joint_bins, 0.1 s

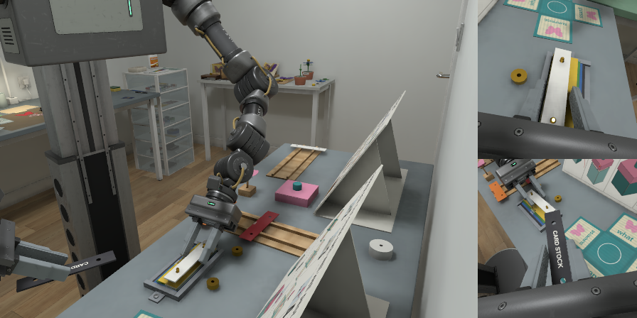R joints 48 62 -83 94 -26 21 -140, 472 -292 144, 21 76 -62, 96 -27 0, 27. L joints 38 18 -78 75 -23 -5 -143, 484 -46 38, 21 -77 -60, -96 -26 1, 37. Torso joints 884. Base. Camera 990 -407 487, -66 65 -37, 71 70 -3

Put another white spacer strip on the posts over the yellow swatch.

128 128 128 128 128 128 128 52 129 129 129 131 127 127 129 86 128 128 128 128
